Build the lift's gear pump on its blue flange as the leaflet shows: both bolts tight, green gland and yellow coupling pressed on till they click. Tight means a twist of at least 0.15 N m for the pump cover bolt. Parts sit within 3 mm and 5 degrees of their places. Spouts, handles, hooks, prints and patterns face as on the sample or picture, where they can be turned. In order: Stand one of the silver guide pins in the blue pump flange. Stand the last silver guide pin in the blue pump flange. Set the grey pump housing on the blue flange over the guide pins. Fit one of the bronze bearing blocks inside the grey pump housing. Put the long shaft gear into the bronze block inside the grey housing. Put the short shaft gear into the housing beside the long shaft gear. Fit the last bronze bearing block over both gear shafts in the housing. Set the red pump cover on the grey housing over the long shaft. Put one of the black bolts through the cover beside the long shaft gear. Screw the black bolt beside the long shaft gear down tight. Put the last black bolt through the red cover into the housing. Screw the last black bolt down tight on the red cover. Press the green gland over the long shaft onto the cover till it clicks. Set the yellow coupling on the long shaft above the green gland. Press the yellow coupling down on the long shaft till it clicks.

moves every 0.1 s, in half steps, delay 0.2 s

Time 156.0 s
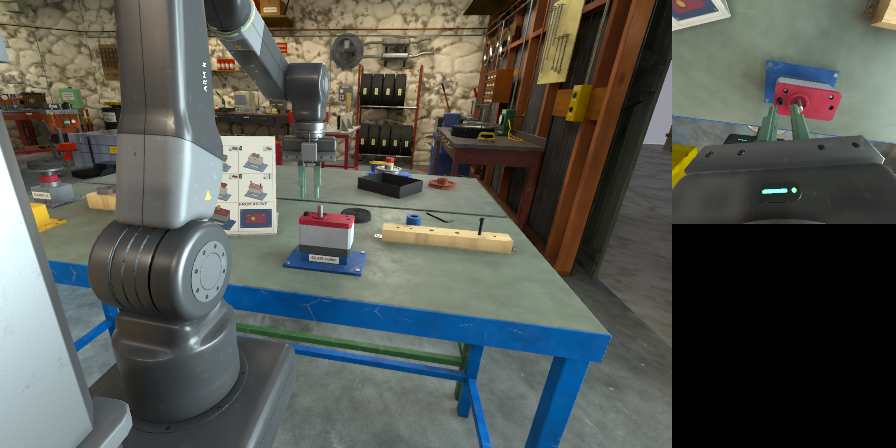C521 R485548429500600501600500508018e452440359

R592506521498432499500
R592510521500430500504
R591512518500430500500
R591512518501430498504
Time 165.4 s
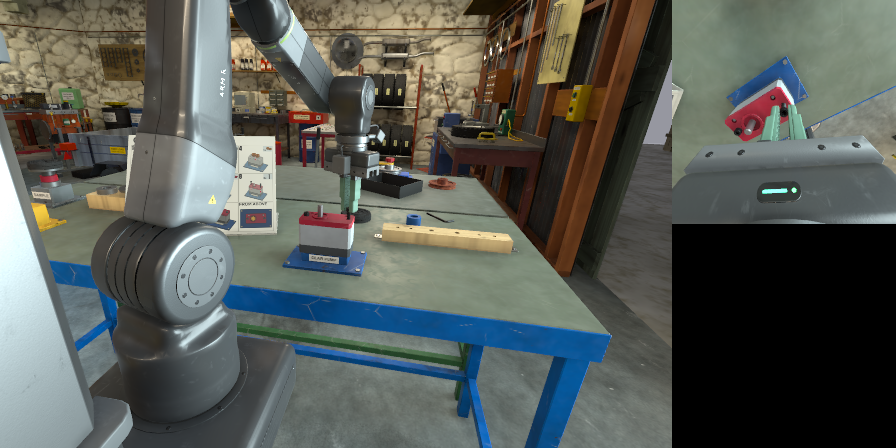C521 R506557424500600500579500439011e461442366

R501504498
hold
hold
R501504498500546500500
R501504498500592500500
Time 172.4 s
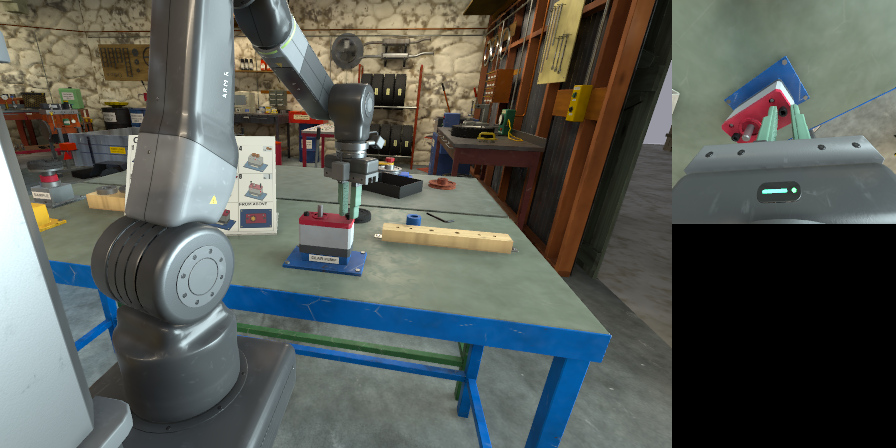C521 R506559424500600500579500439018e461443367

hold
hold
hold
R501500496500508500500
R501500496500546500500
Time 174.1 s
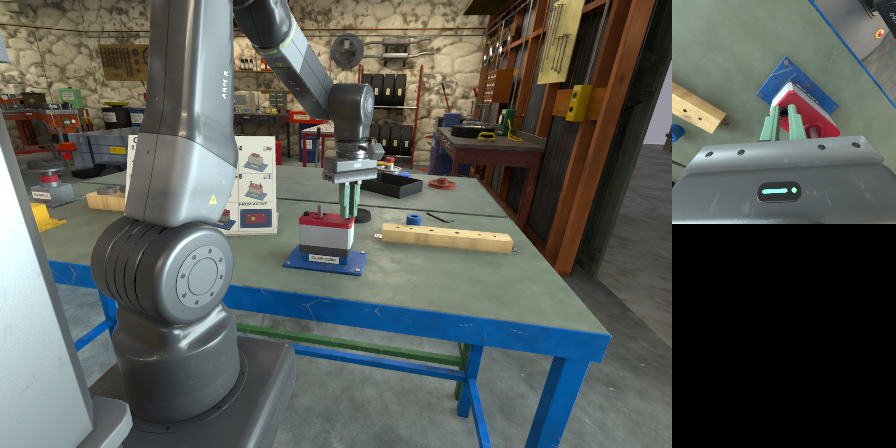C521 R506559424500600500412500452012e461443367

R501498498500614500500
R501498498500614500500
R503498499500614500500
R503498499500614500500
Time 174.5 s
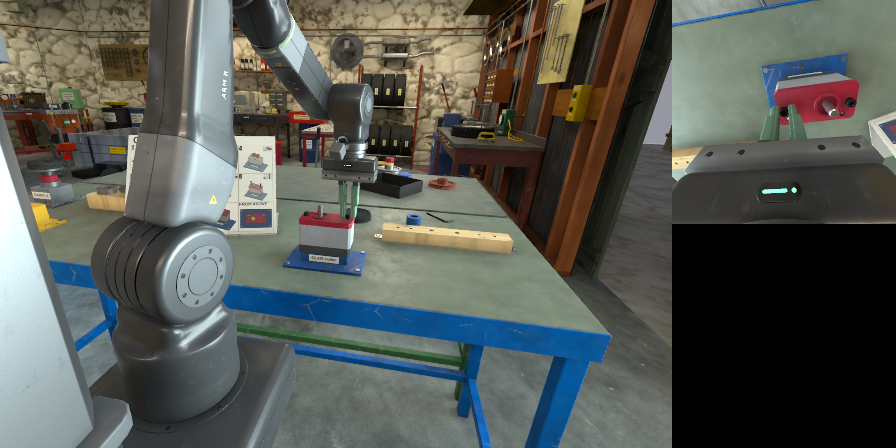C521 R506559424500600500406500533012e461443367

R503498499500614500500
R503498499500614500500
R503498499500614500500
R503498499500614500500
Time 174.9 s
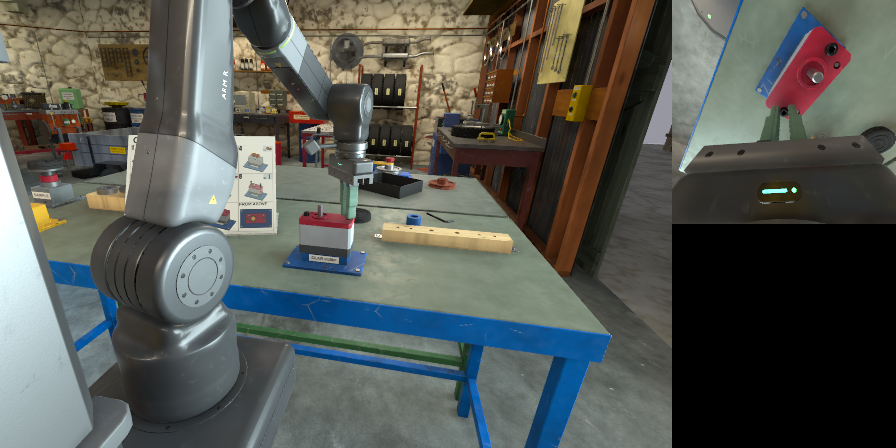C521 R506559424500600500461500592012e461443367

R503498499500614500500
R503498497500614500500
R503498497500614500500
R503498497500614500500
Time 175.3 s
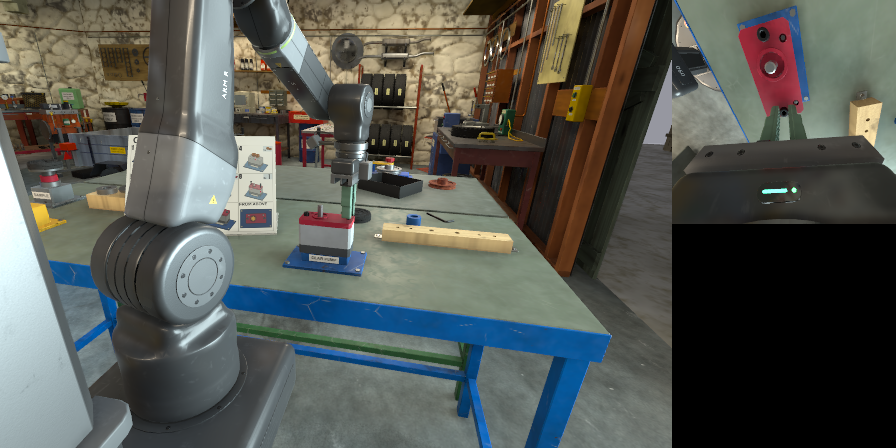C521 R506559424500600500542500591012e461443367

R501498496498614499500
R501498496498614499500
R501498496500608500510
R501498496500568500506
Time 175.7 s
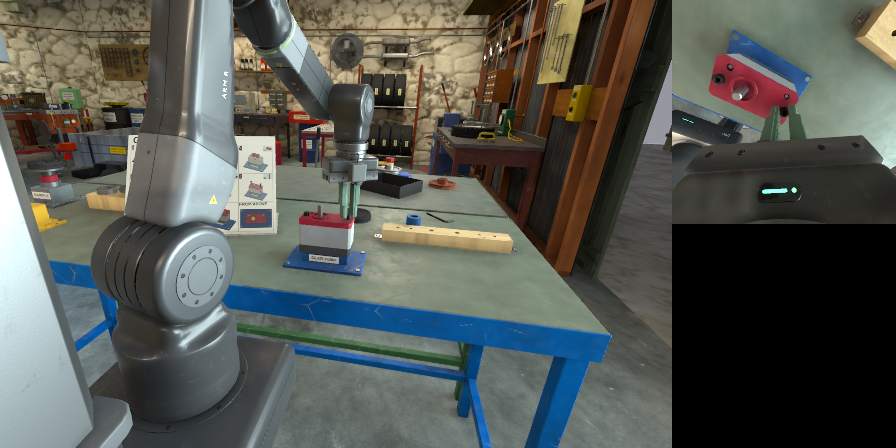C521 R506559424500600500596500530012e461443367

R501498496498526499500
hold
hold
hold
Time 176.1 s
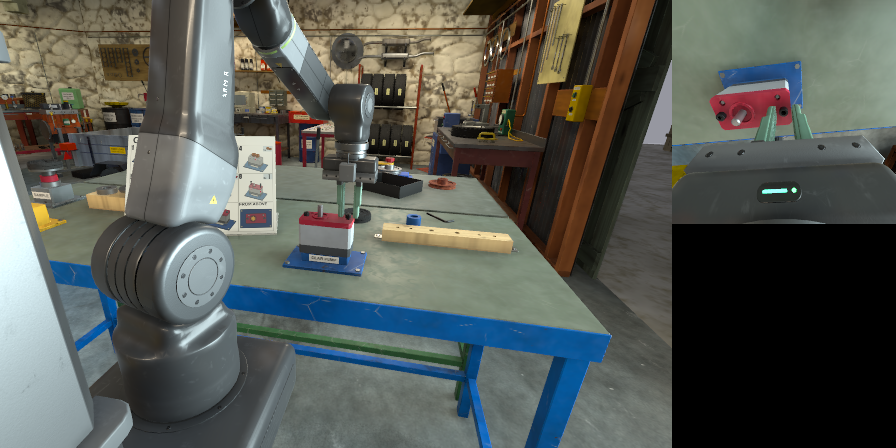C521 R506559424500600500598500479022e461443367

hold
hold
R498498499500454500500
R498498499500408500500
R499500497502388501500
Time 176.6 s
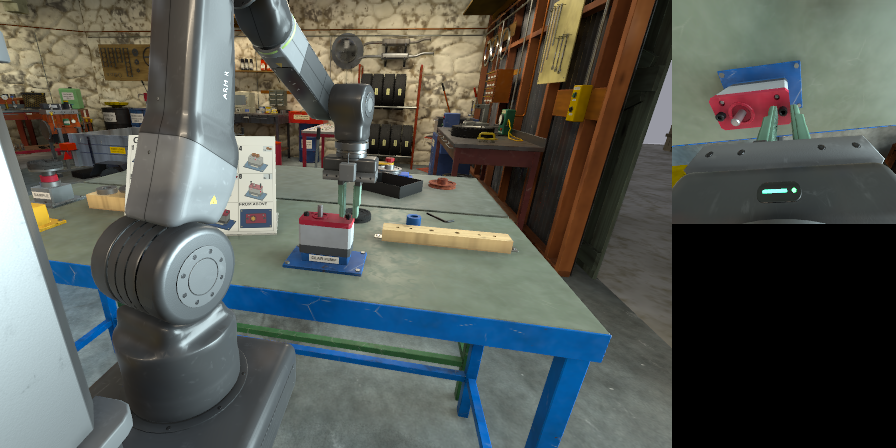C521 R506559424500600500598500482018e461443367

R501500498502386501500
R501500498500386500500
R500498500501386498500
R498498499500388500500
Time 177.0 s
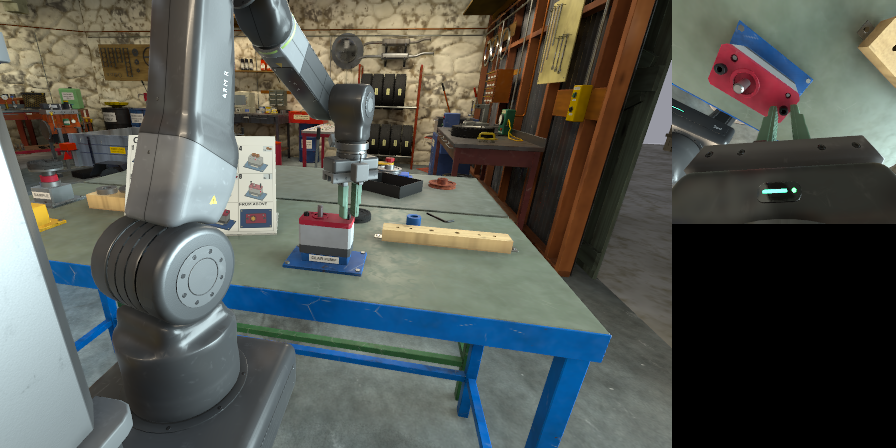C521 R506559424500600500580500559018e461443367

R498498499500388500500
R498500499500386500500
R499500497500386500500
R499500497500388500500
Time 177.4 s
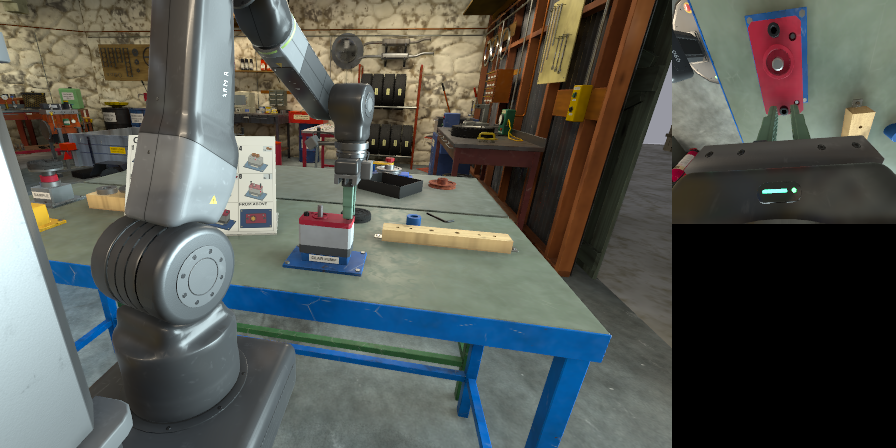C521 R506559424500600500510500599018e461443367

R500500500500388500500
R500498500500386500500
R498498499500386500500
R499500497500386500500
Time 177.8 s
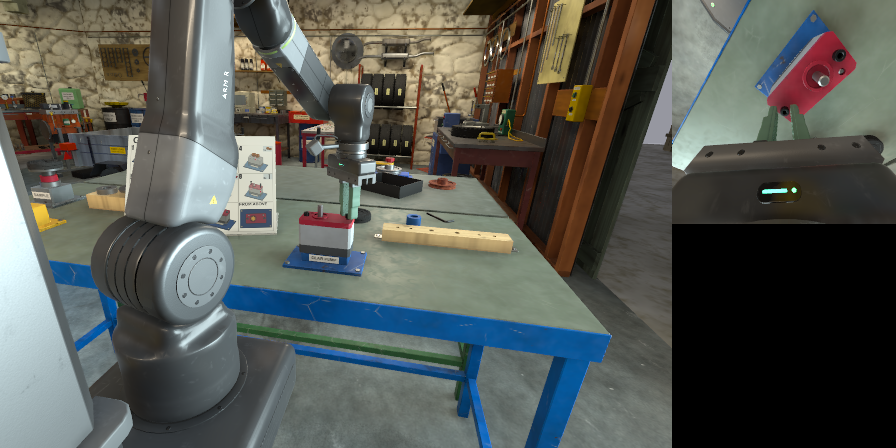C521 R506559424500600500433500574018e461443367

R499500497500388500500
R501500498500388500500
R498498499500386500500
R498498499500386500500
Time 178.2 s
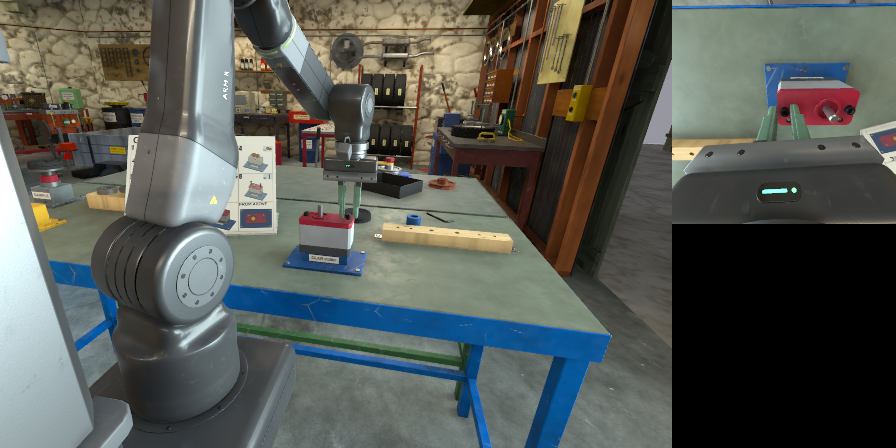C521 R506559424500600500400500500018e462443367

R498500499500388500500
R501500498502388501500
R501500498502386501500
R499498497501386498500
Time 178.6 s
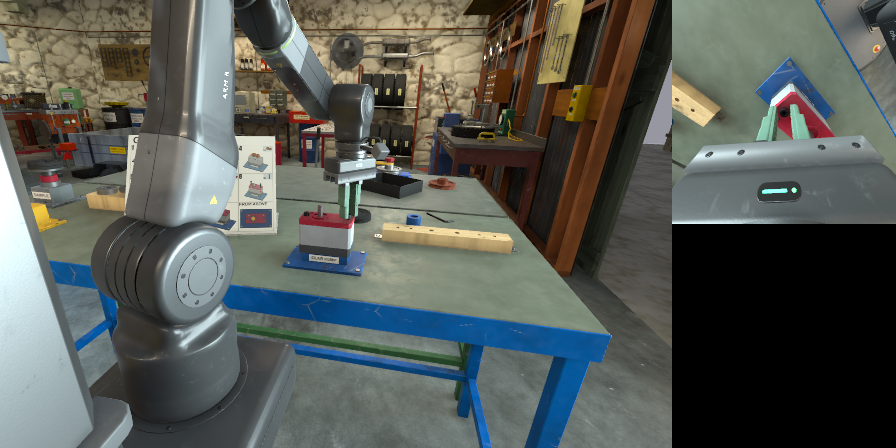C521 R506559424500600500433499426018e462443368

R498498499501386498500
R498498499500388500500
R500500500500388500500
R500500500500386500500
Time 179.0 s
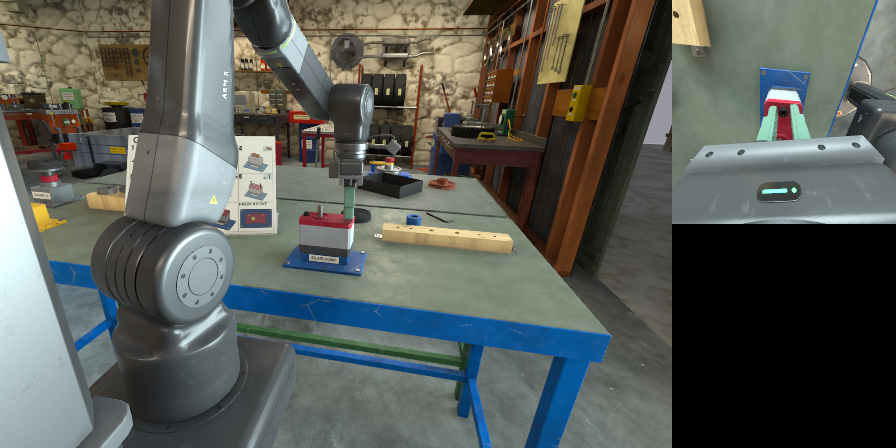C521 R506559424500600500510500401018e461443367

R498500499500394500500
R499500497500434500500
R499500497500476500500
R501498498502496501500
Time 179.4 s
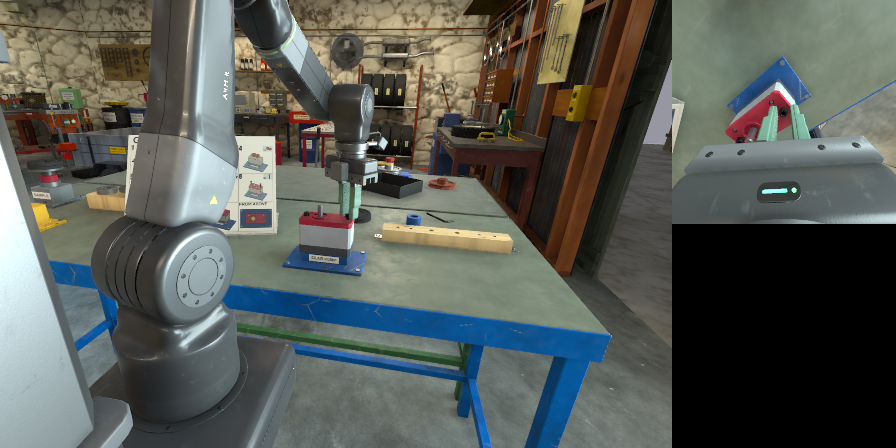C521 R506559424500600500577500436018e461443368

R500498500502500501482
hold
hold
hold
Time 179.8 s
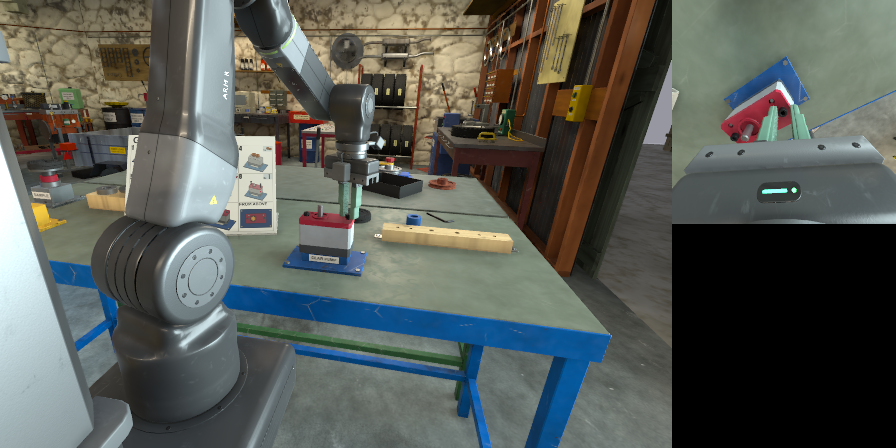C521 R506559424500600500580500439018e462443367

hold
hold
R501498496498508499500
R501498496498546499500
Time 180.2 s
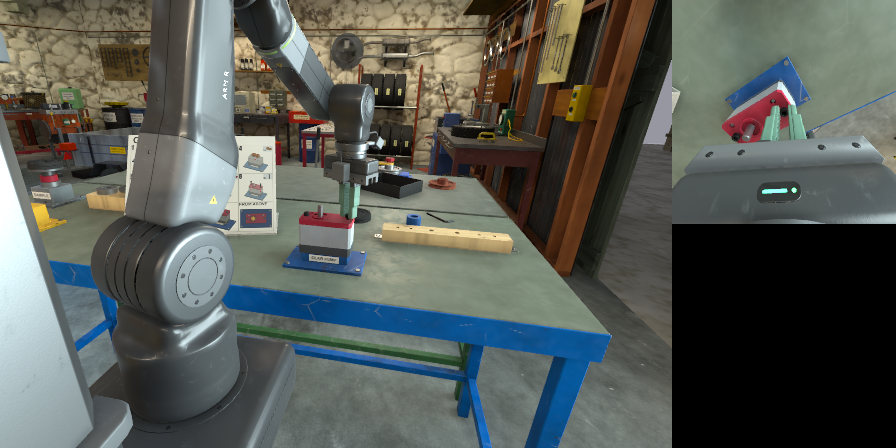C521 R506559424499600500580501439011e462443367

R501498496500588500500
R501498496501610498500
R499498497498614499500
R499498497498614499500
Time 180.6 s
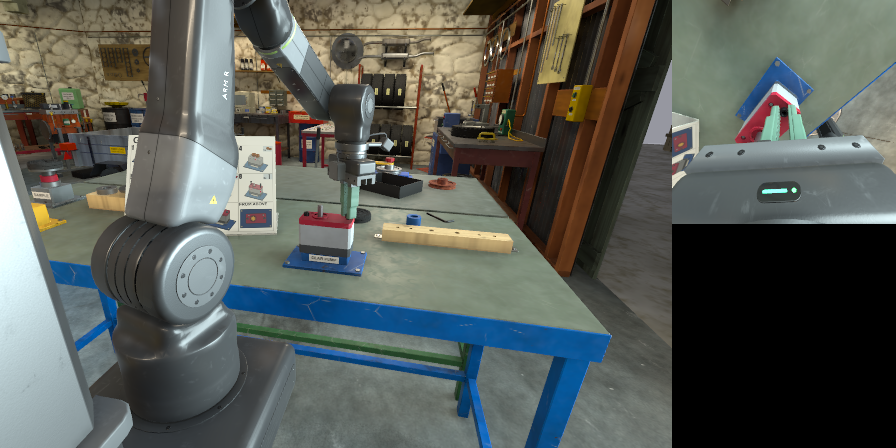C521 R506559424499600501547501412011e462443367

R501498498500614500500
R501498498500614500500
R501498498500614500500
R501498498500612500500
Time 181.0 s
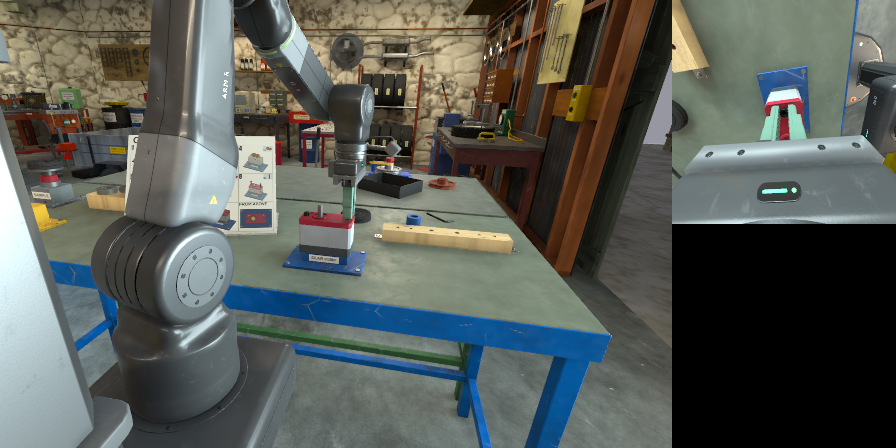C521 R506560424500600500466500406011e461443367

R501498498500612500500
R501498498500614500500
R501498498500614500500
R501498498499612502500
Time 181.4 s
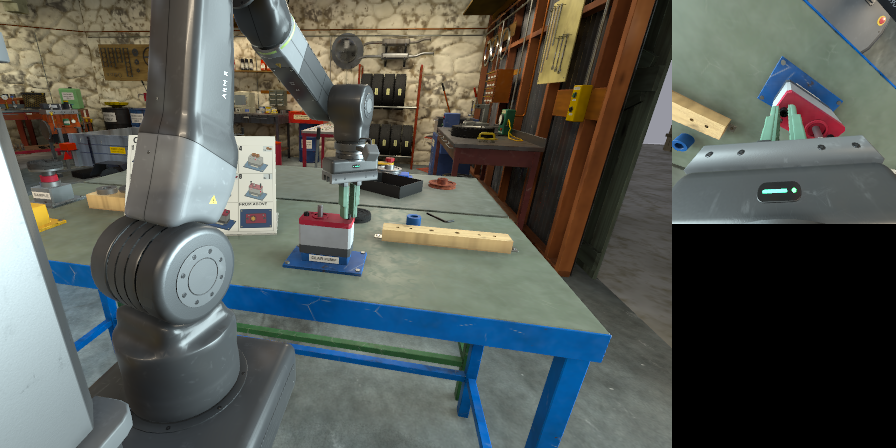C521 R506560424500600500407500462011e461443367

R501498498499612502500
R501498498500614500500
R503498499500614500500
R503498499500614500500
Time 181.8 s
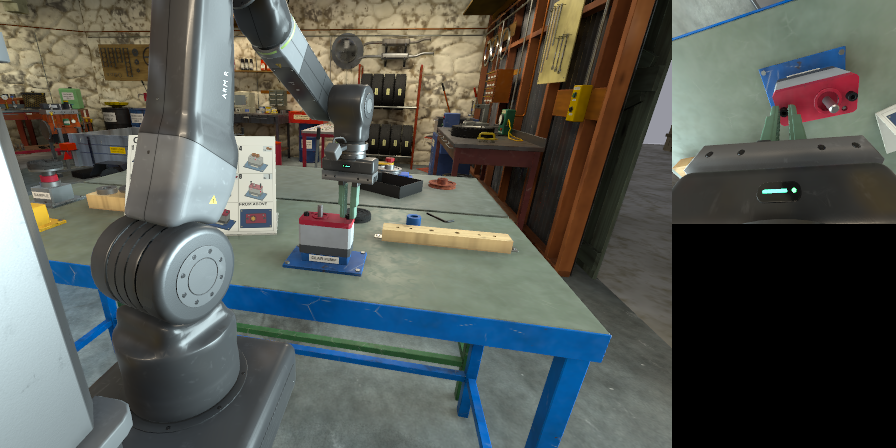C521 R506560424500600500410500543011e461443367

R503498499500614500500
R503498499500612500500
R503498499500612500500
R503498499500614500500
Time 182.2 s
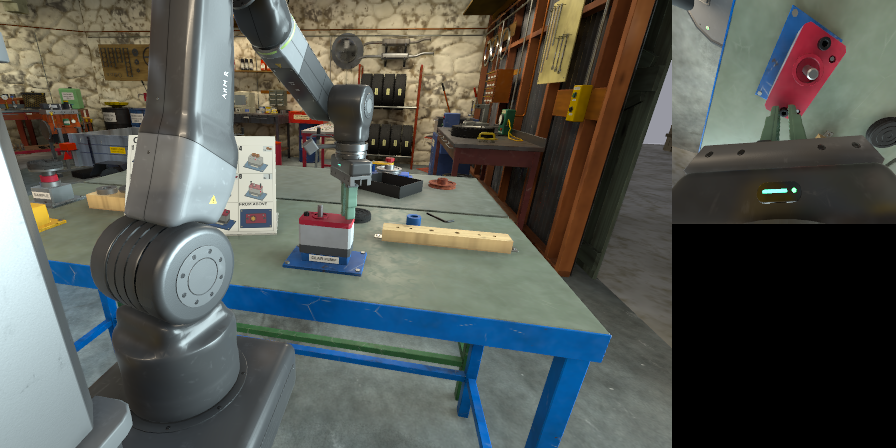C521 R506560424500600500472500596011e461443367

R503498497500614500500
R503498497500612500500
R503498497498612499500
R503498497498614499500
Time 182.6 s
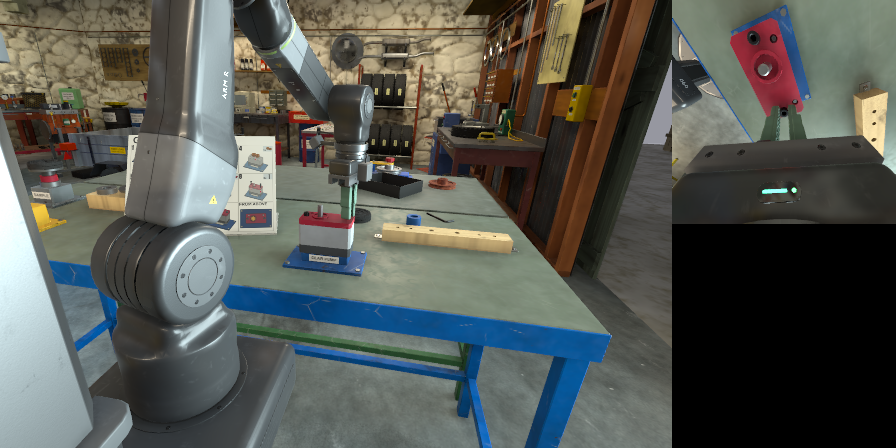C521 R506560424499600501552500585011e461443367

R501498496498614499500
R501496496498614499500
R501496496500606500510
R501496496500566500507
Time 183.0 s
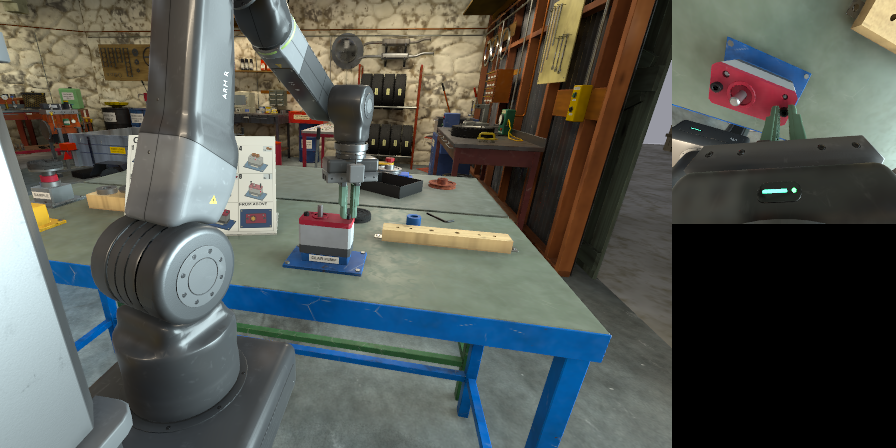C521 R506560424500600500598500519011e462443367

R501496496498524499500
hold
R498500499500500500500
hold
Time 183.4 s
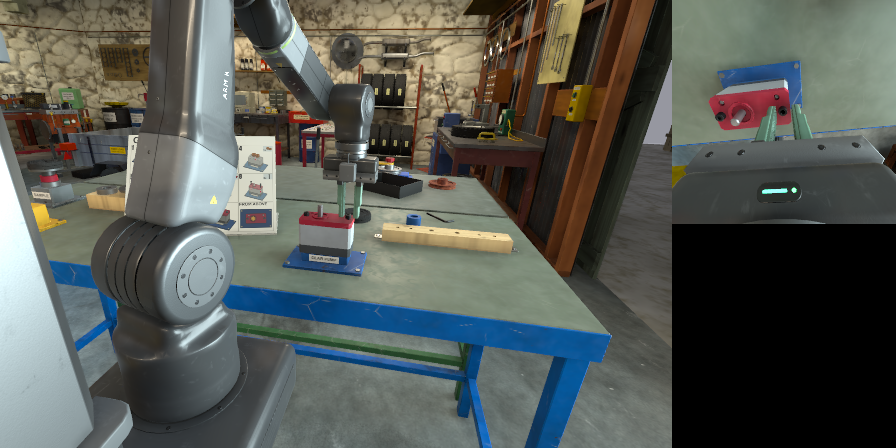C521 R506559424500600500598500478021e461443367

hold
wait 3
R501500498500454500500
R501500498500408500500
R498500499500388500500
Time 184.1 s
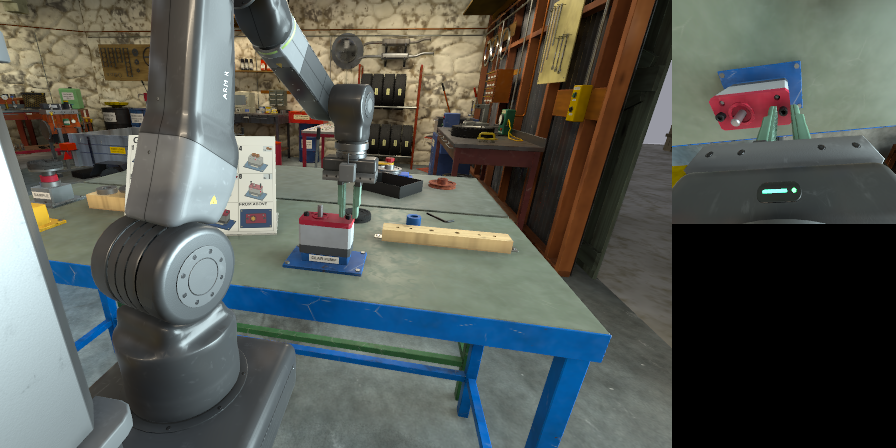C521 R506559424500600500598500479018e461443367

R498498499500386500500
R498498499500386500500
R499498497500388500500
R499500497500388500500
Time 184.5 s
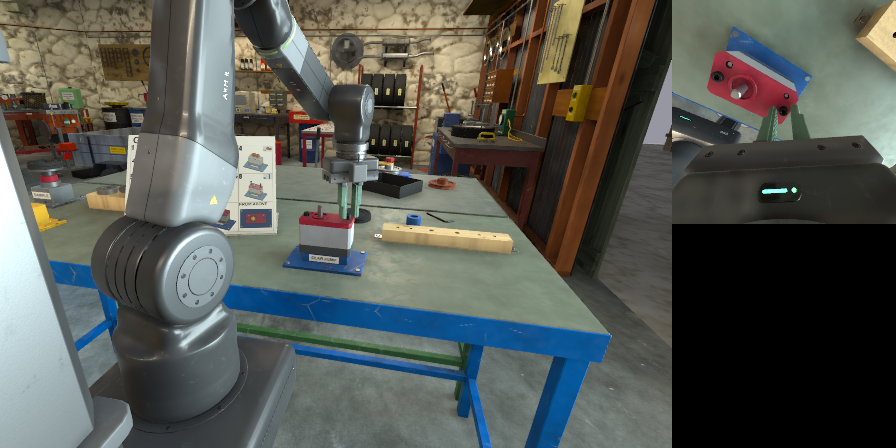C521 R506560424500600500586500551018e462443368

R500500500500386500500
R500500500500386500500
R498498499500386500500
R499498497500388500500
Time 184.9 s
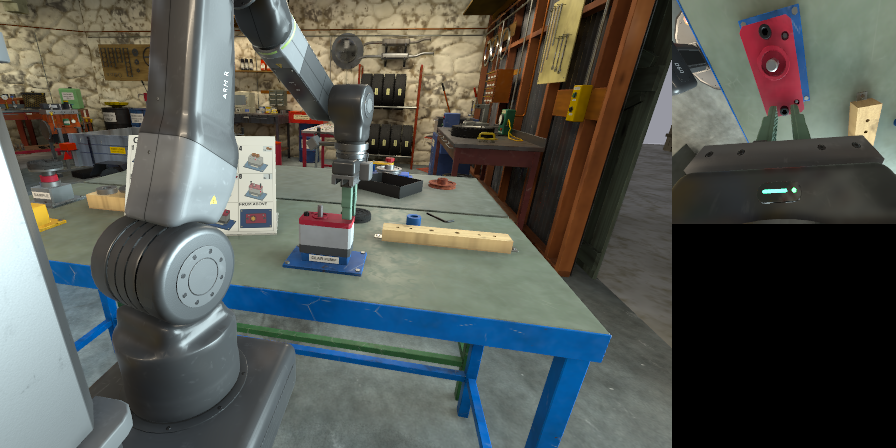C521 R506560424500600500520500598018e461443368

R499500497500388500500
R500500500500386500500
R500500500500386500500
R498498499500388500500
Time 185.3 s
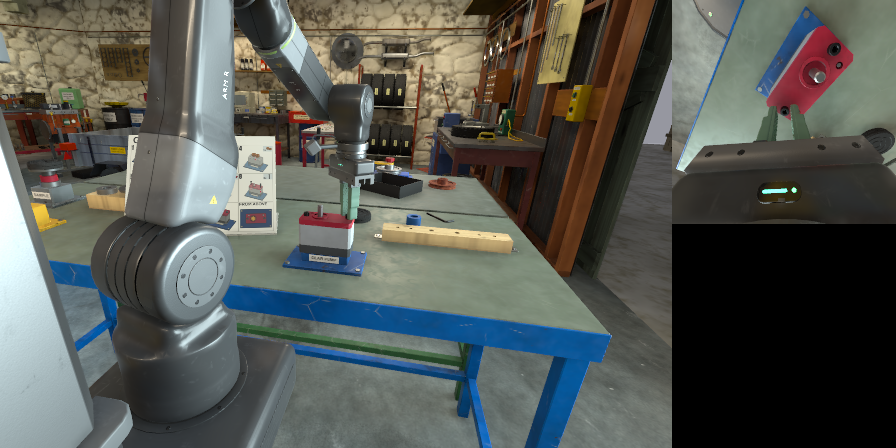C521 R506560424500600500441500581018e461443367

R499500497500388500500
R499500497500386500500
R501500498500386500500
R498498499500386500500
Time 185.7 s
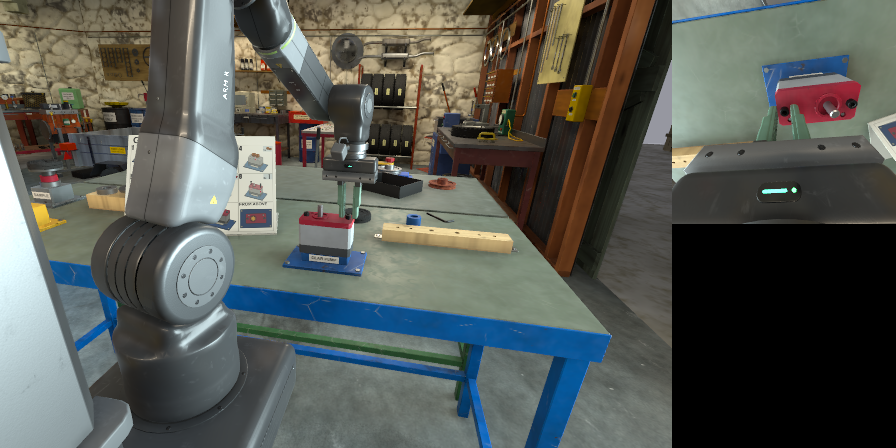C521 R506560424500600500401500511018e461443367

R498498499500388500500
R498498499500388500500
R501500498500386500500
R501500498500386500500
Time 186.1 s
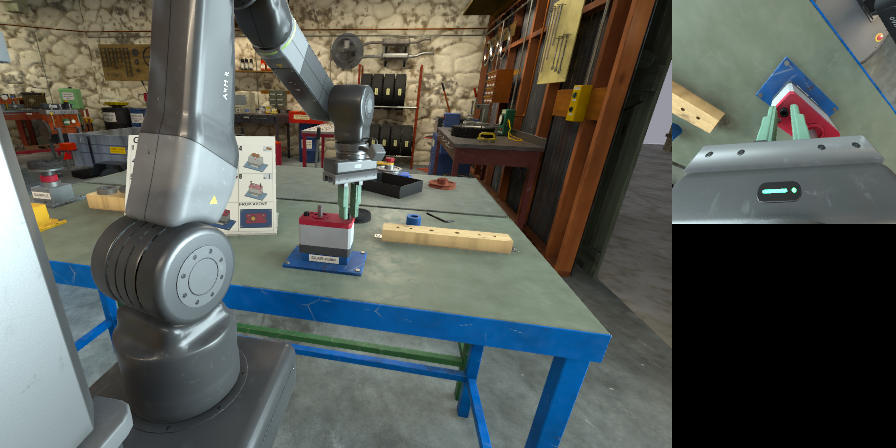C521 R506560424500600500425500433018e462443367

R498500499500388500500
R498500499502388501500
R498500499502386501500
R501498498500386500500
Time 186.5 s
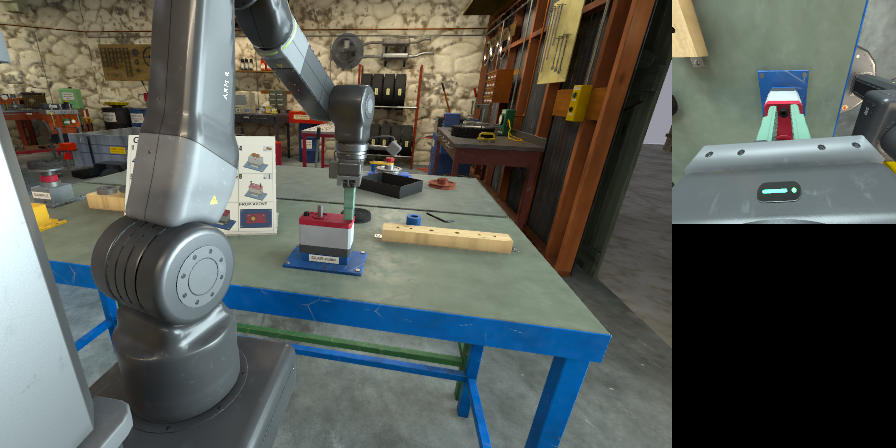C521 R506560424500600500499500400018e462443368

R499498497501394498500
R498498499501434498500
R498498499500476500500
hold
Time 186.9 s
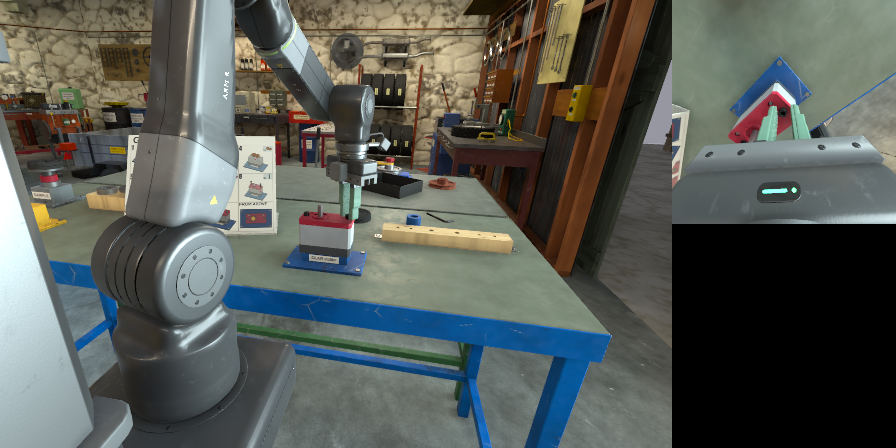C521 R506560424500600500572500431018e462443368

R501500498500500500482
hold
hold
hold
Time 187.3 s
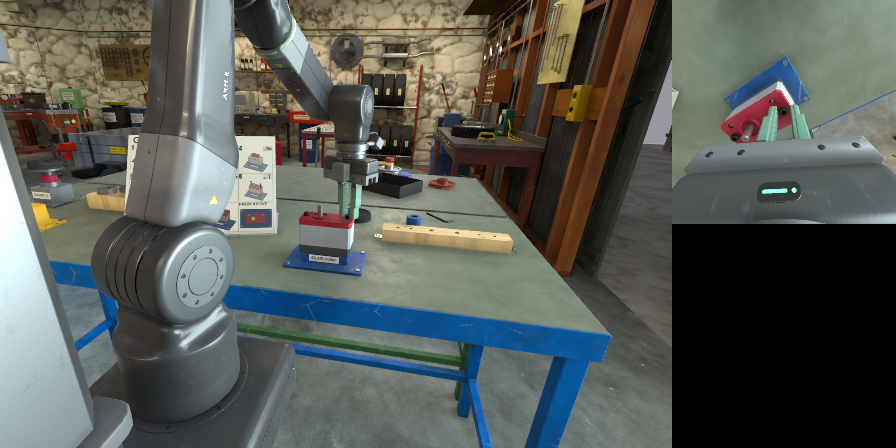C521 R506560424500600500580500439018e462443368

hold
hold
R501498498500508500500
R501498498500546500500
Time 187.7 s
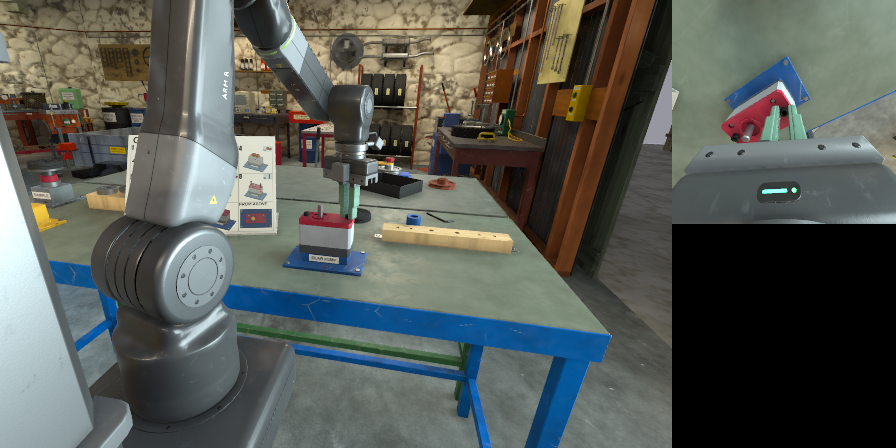C521 R506560424500600500580500439012e461443368

R501498498500588500500
R501498498500610500500
R501498498500614500500
R501498498500614500500
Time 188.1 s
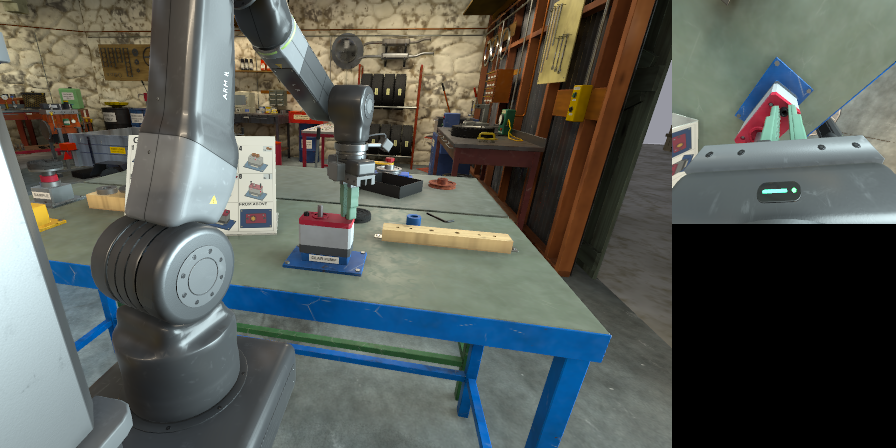C521 R506560424500600500547500412012e462443368

R501498498500614500500
R501498498500614500500
R501498498500614500500
R501498498500614500500
